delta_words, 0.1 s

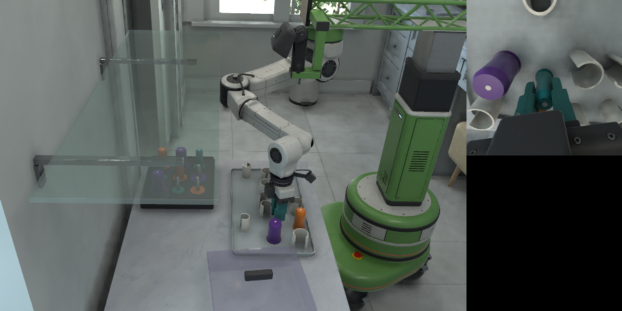R 162 879 1087, 0 100 0, -31 0 95, 23. Base. Camera 929, 1 53 85, 100 -3 0

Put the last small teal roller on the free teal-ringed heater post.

R up 3 close 23 B500500500
